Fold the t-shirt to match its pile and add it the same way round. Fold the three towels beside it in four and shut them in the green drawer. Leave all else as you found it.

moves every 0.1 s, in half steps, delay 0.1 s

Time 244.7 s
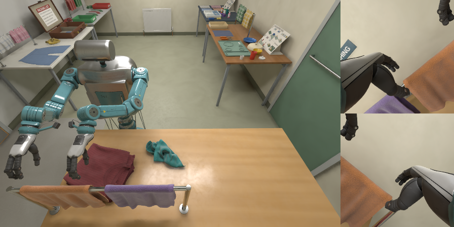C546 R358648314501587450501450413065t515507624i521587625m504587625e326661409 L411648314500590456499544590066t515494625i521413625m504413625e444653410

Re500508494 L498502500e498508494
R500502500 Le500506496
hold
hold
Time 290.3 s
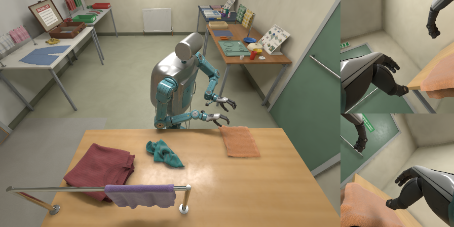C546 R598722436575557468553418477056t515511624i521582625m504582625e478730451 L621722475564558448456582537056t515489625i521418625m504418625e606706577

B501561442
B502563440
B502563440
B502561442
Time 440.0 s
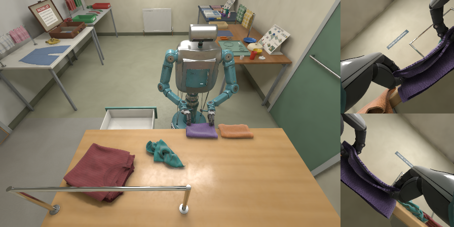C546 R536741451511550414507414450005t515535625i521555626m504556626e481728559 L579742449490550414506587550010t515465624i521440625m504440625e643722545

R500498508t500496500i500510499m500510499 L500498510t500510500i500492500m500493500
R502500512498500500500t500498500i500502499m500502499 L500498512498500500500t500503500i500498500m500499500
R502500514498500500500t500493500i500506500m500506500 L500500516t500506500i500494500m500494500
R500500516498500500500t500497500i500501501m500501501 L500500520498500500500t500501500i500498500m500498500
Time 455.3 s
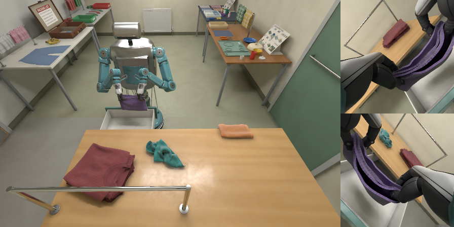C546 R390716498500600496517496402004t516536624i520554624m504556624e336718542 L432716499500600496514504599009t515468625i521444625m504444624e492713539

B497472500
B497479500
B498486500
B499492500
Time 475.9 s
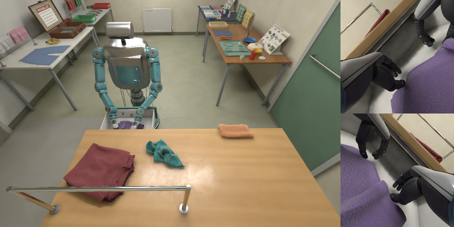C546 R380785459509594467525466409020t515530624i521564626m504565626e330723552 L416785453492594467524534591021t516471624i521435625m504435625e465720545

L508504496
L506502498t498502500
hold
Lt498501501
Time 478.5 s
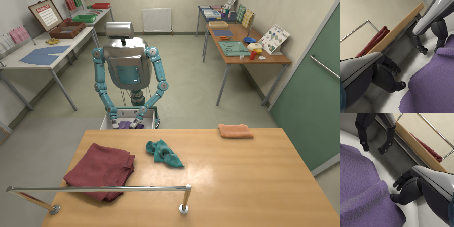C546 R380785458509594467525466409021t515529624i521564626m504565626e330723552 L415777455485594470542534584031t515476624i521431625m504430625e480709535

L502512508522490490500t500502500i500498500m500498500
L504516508522488492500i500498500
L504520508520488492500t500503500i500497500m500498500e484484478
L504520508520488490500i500498500
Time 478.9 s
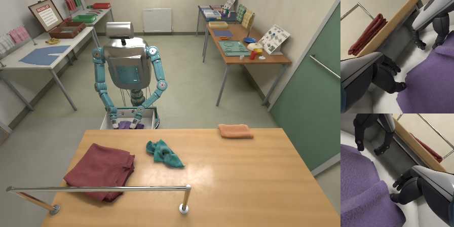C546 R380785458509594467525466409020t515529625i521564626m504565626e330723552 L416779457492598482537519591034t515478624i521429625m504428625e479706531

L502518506520490492500i500498500m500498500
L498516506520492494500
L498514504516494494500t501501500
L496510502512494494500
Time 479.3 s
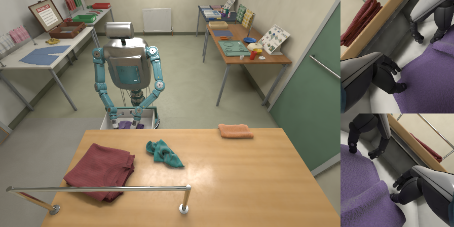C546 R380785458509594467525466409020t515529625i521564626m504565626e330723552 L417784460499600498530502595039t515480624i521426625m504426625e472703527

L496506502508496498500
L498502500
Rt500498500 L500500498502500500500t500501501
L500500500t500502501
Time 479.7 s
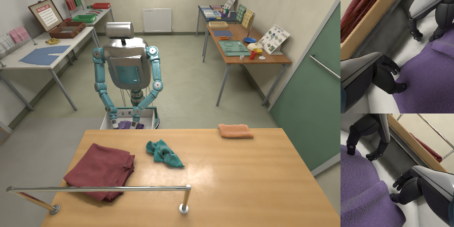C546 R380785458509594467525466409020t515529625i521564626m504565626e330723552 L416785460501600503528497596039t515480624i521426625m504426625e471703526

hold
L500500500500498500500
L500500498504496498500
L498500498508494498500
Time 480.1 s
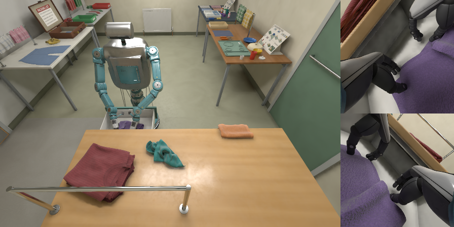C546 R380785458509594467525466409020t515529624i521564626m504565626e330723552 L416785460501600504527496596040t515481625i521426625m504426625e470703526

L498498498512490496500t501501499
L500498498516486496500t501500499
L498496500518486496500
L496496500516484496500t500499500
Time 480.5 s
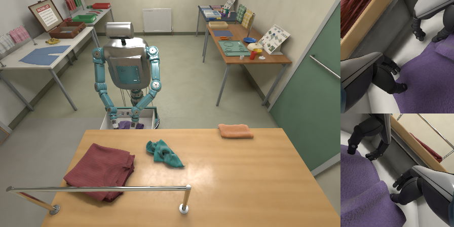C546 R380785458509594467525466409020t515529624i521564626m504565626e330723552 L416785460503599513520487597041t515481624i521426625m504426625e466701524

L496496500516482498500
L496498500516482498500t500498500i500501500m500501500
L496498502514482498500t500499500
L494498502514482500500t500498500
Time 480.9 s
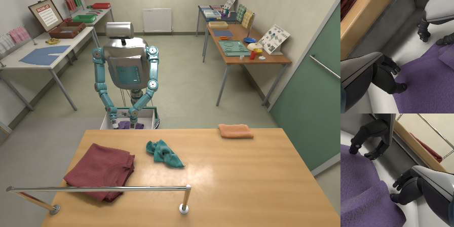C546 R380785458509594467525466409021t515529624i521564626m504565626e330723552 L415784461502596526506473596039t516480624i521426625m504426625e458699522

L494498504514480500500t499500500
Rt500498501 L494498506514482500500t500499500i500501500
L494498506512484500500t500495499i500504499m500502499
L494500508510488500500t500501500i499500500m501500500
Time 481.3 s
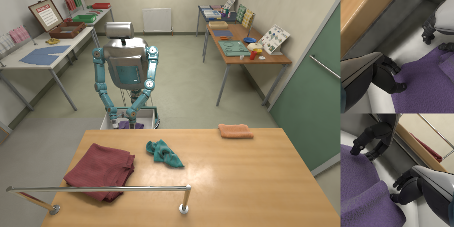C546 R380785458509594467525466409020t515529624i521564626m504565626e330723552 L414783462497593536493464593037t515479624i521427625m504427625e451697522

L494500508506490500500t500494499i500504499m500502499
L496500506504494500500t500500501i500500501m500501501
L498500504t500496500i500502500m500501500
Lt501491498i500506499m500503499
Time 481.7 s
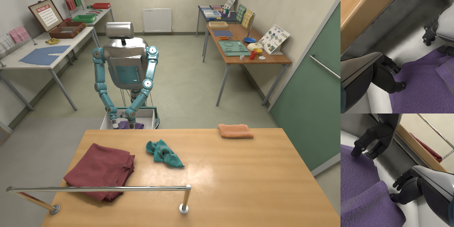C546 R380785458509594467525466409020t515529625i521564626m504565626e330723552 L413783464495592540487460591032t515476624i521430625m504428625e449697522

Lt500501500i500501500m500501500
Li500499501
hold
Li500498500
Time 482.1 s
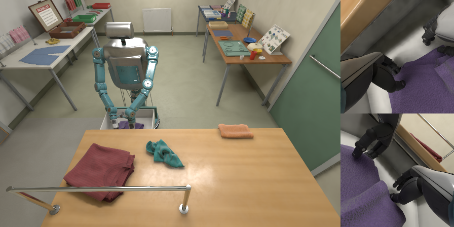C546 R380785458509594467525466409020t515529625i521564626m504565626e330723552 L413783464495591540487459591029t516474624i521431625m504430625e449697522

Rt500498500
Li500501499
Lt500498500i500503500m500501500
L500500504t500494499i500505499m500502499
L500500506500498500500t500499500i500499500m500501500
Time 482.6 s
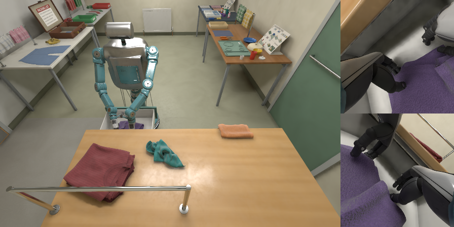C546 R380785458509594467525466409020t515529624i521564626m504565626e330723552 L412783464495591540487459591029t515475624i521432625m504430625e450697522

L500502508t500494499i500503499m500503499
Lt500500501i500501501m500502501
L500500502t500498501i500503501m500504501
Lt500498501i500503501m500504501
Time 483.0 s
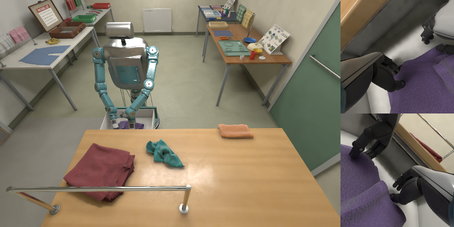C546 R380785458509594467525466409020t515529624i521564626m504565626e330723552 L413783465494591540486459590024t515472624i521434625m504432625e451698522

Lt500496500i500505500m500505500
Lt500495499i500504499m500502499
L498502500t501487496i500509497m500505498
Rt501498500 Lt501481494i500512496m500507498
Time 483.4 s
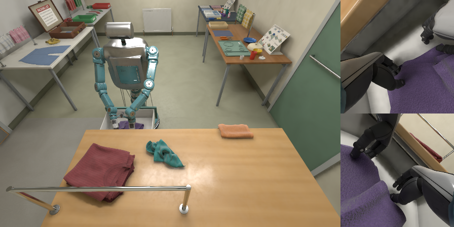C546 R380785458509594467525466409020t515529624i521564626m504565626e330723552 L413783466494591540486459590015t515468624i521439625m504437625e452698522

Lt502482494i499511496m500507498
L500500500i499510497
hold
Lt501487495
Rt500498501 Lt501489496i500509497
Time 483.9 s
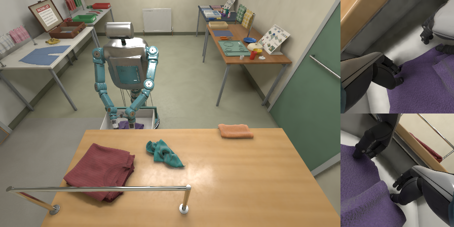C546 R380785458509594467525466409020t515529624i521564626m504565626e330723552 L412783466494591540486459590005t516462623i521442625m504442624e451698522

R500502500 Lt501491497i500508498
Lt501493498i500506498m500502500
Lt501488496i499510497m500503499
L500500500t501486495i499511496m500504499
hold
Lt501485495
hold
Lm501504498
Li500512496
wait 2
Lt501485494
L500498500
L502496498
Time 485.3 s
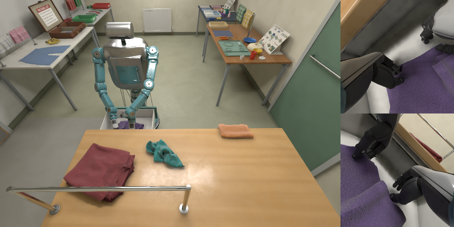C546 R380785458509594467525466409021t515529624i521564626m504565626e330723552 L412783466494591540486459590004t516462624i522443625m504443624e451698522

L506494496
L510490496
L512490494
L512492494
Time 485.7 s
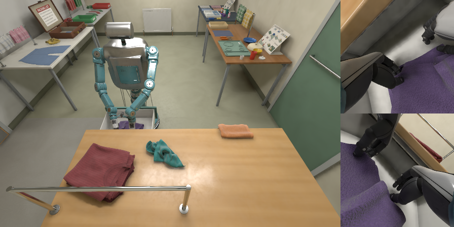C546 R380785458509594467525466409021t515529624i521564626m504565626e329723552 L414781465494591540486460590004t516462623i522443625m504443624e454698521

L514494494
L516496492
Rt499499500 L518498492500498502500
L518500492500496502500
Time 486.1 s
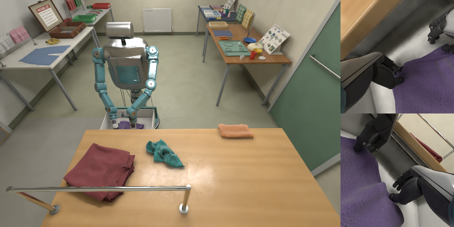C546 R380785458509594467525466409020t515529624i521564626m504565626e330723552 L417780464494591540486459590004t516462623i522443625m504443624e457697521

L518500492
L518500492500498500500
L518500492500498500500
L518500492500496500500
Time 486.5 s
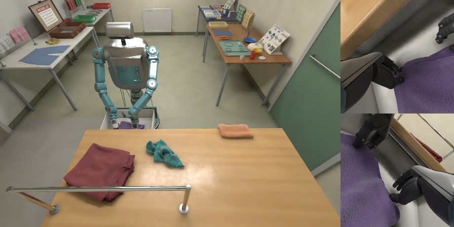C546 R380785458509594467525466409020t515529624i521564626m504565626e330723552 L421780462493591540485459590004t516462623i522443625m504443624e459697521

L518502492
L518502494500498498500
L518504494500498498500
L516504494500496500500
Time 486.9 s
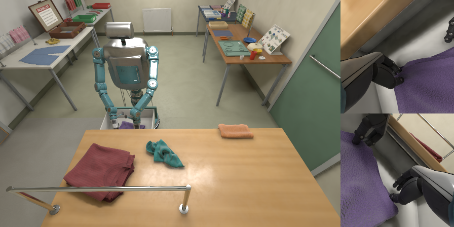C546 R380785459509594467525466409020t515529624i521564626m504565626e330723552 L424780461492591540483460590004t516462623i522443625m504443624e459697521

L512504496
Rt500498501 L510502496
L508502496
L504500498500498500500
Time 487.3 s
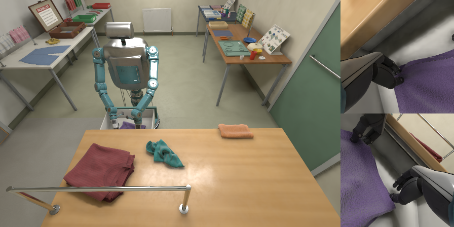C546 R380785459509594467525466409020t515529624i521564626m504565626e330723552 L427781460491591540481459589004t516462623i522443625m504443624e460697521

Rt500498500
hold
L500502500
hold
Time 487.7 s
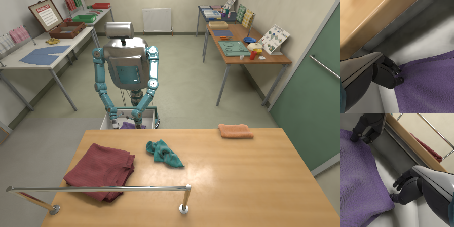C546 R380785458509594467525466409020t515529624i521564626m504565626e330723552 L427781459491591540481459589004t516462623i522443625m504443624e460697521

hold
hold
L502500502498502500500t501485495i498511496m500504499e508494496
L502502502496502498500t500489496i498508497m500503499e514496498
L502502502496502498500t500499499i499501499m500499500e514502502
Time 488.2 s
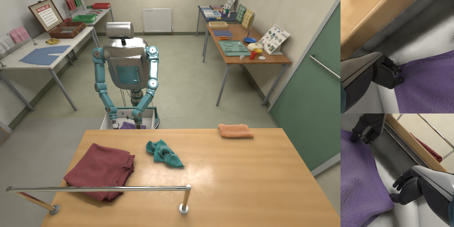C546 R380785458509594467525466409020t515529624i521564626m504565626e330723552 L427781460491592539481460590004t516462623i522443625m504443624e461697521

L500500502494504498500t500506501i500495500m500494501e516506504
L502500500492504498500t500505501i500497500m500496501
L502500498492504498500t500510501i500491500m500491501
R500500500 L500500496490506500500t500505500i500497500m500497500
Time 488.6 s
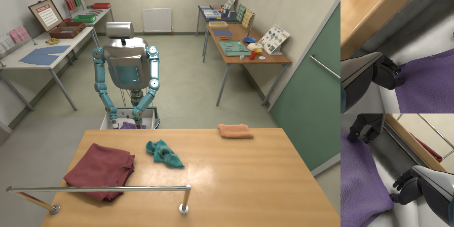C546 R380785458509594467525466409020t515529624i521564626m504565626e330723552 L428781460494593535482465592013t515467624i521439625m504439625e464697521

R500498498 L500500492490506500500t500507500i500493500m500493500
R500496498 L500500492490506498500t500501500i500499500m500499500
R500494498 L500500492490506498500t500506500i500494500m500494500
R500492498 L502500494492506500500t500502500i500498500m500498500
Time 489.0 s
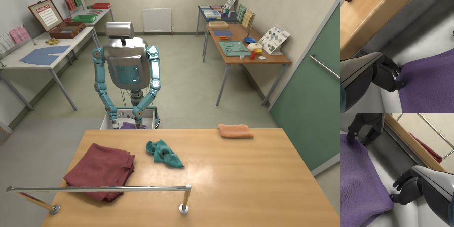C546 R380784458509594467525466409021t515528624i521564626m504565626e329723552 L428781458496596528486471595026t515474624i521433625m504433625e466698522

R498488498 L504500494494506500500t500507500i500494500m500494500
R498484498t500501500 L502498492494506500500t500502500i500499500m500498500
R500484498 L500498494494506498500t500505500i500495500m500495500
R500484500 L502498494494504498500t500501500i500498500m500498500
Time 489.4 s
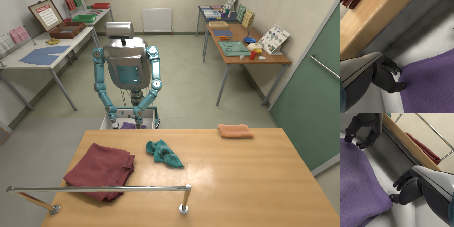C546 R379781458509594467525466409021t515528625i521564626m504565626e327723551 L429781456498597523491477597036t515478625i521428625m504428625e468698522

R500486498 L502500494494504500500t500504500i500496500m500496500
R500490498
hold
R500498500
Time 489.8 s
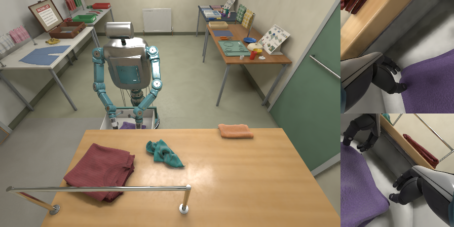C546 R379779458509594467525466409021t515529624i521564626m504565626e326722551 L429781455499598520493480598042t515481625i521425625m504424626e469698523

hold
hold
L500498500494502500500
R500498500498500500500i500501500 L500496502488502500500t500501500i500499500
R500496502 L502494504482502500500
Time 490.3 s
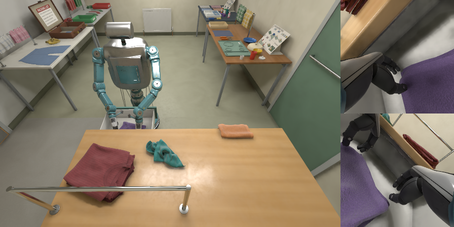C546 R379779458509594467525466409021t515529624i521564626m504565626e326722551 L429781455499598518494482598044t515482624i521424625m504424626e470698523

R500494504498502498500t500499500m500501500 L500492506478504498500m500499500
R500490506i500501500 L500488508476506498500
R502486508t500498500i500502500m500502500 L500484510474506500500
R500484508498502500500m500501500 L500482512472506500500e538506518
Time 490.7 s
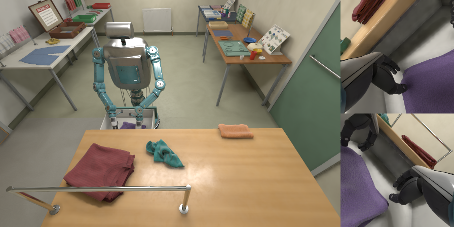C546 R379777458509594466524465410022t515528625i521565626m504566626e325723553 L429778456500600500497500600045t515483624i521423625m504423626e479701527

R500484512t500498500i500502500m500502500 L500480516472506500500t500502500i500498500m500499500
R500480522496504498500t500497500i500502500m500503500 L498476528476508500500
R498476532494504498500t500498500m500502500 L496472542478508500500t500502500i500498500m500498500
R500470540492504500500t500496500i500504500m500504500 L496466550478508502500
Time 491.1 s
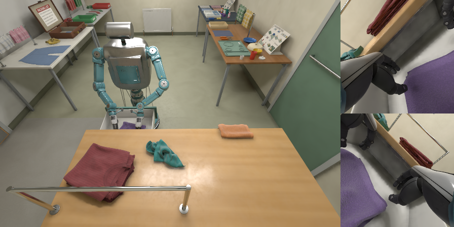C546 R379773461509593464522463410026t515526625i521567626m504568626e324724556 L429774459500598483502517598047t515484624i521422625m504422626e485702530

R500466542492504500500t500499500i500502500m500501500 L496464554478508502500t500502500i500498500m500498500
R500464538492504498500t500495500i500505500m500505500 L496462548480508502500t500502500i500498500m500498500
R500460534492504498500t500498500i500501500m500501500e486504534 L496458540484506502500t500502500i500498500e530496518
R500456530490502498500t500493500i500506500m500506500 L494454534486504500500t500503500i500497500m500497500e524492510
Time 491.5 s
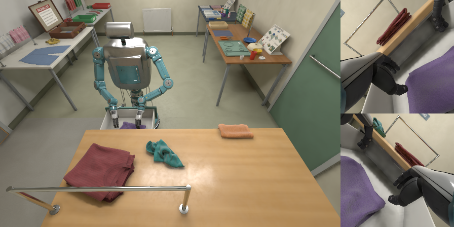C546 R379765470509590458518457412035t515522625i521572626m504572626e321727567 L428765470497594465508535593052t515486625i521420625m504420626e495704538

R500454530490502498500t500499500i500501500m500501500 L492452530486506500500i500498500m500498500
R500452528490502498500t500494500i500506500m500506500 L492452530486506502500t501504500i500497500m500497500
R500450526490502498500t501499500i500501500m500501500 L492450528484504502500t501502500
R500448524488502498500t501493500i500506500m500506500 L492450526484504502500t500504500i500496500m500496500
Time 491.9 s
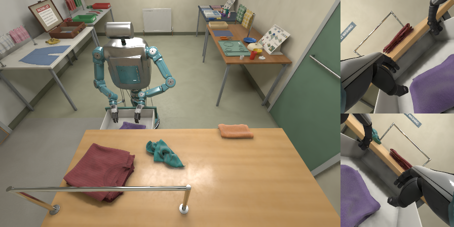C546 R379754477510587451516450415043t515518625i521576626m504576626e319727574 L426754477495589456510545589058t515490625i521417625m504417626e500703541

R498448524486502498500t500499500i500501500m500501500 L492450524482504502500t500502500i500498500m500498500e514496508
R500450524484502498500t500494500i500506500m500506500 L494450524480504502500t500504500i500496500m500496500e512496508
R500452524482502496500t500499500i500501500m500501500 L492450524478504504500i500498500e508500510
R500450524480500496500t500493500i500507500m500506500 L490450524478502504500t500505500i500495500m500495500e506504510
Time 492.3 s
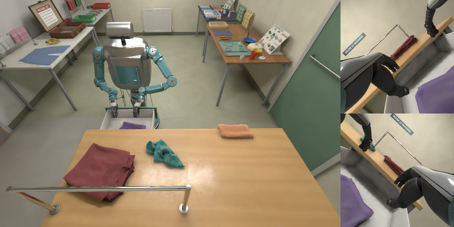C546 R379743481511581442514441421052t515514625i521580626m504581626e318727581 L424743482492582443512557581065t515493625i521413625m504413626e502703543

R500450522480500498500t500498500i500501500m500501500 L490450522478502504500t500503500i500498500m500498500e504506508
R498452518480500498500t500493500i500506500m500506500 L490454518478502504500t500504500i500496500m500496500e502504506
R500456514482500496500t500498500i500502500m500502500 L492458516482502502500
R500466512486500498500t500493500i500507500m500508500 L494466512486502502500t500503500i500497500m500497500
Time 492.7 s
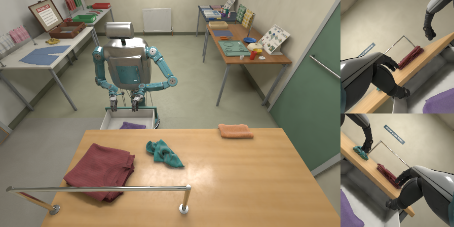C546 R379733485512572432513431429059t515510625i521584626m504584626e318727586 L422733485489573432512569572071t515496625i521410625m504410626e503703545

R500476510490500498500t500492500i500508500m500508500 L494476508488502502500i500498500m500498500
R500488504t500493500 L496488504
L498496502t500501500
hold
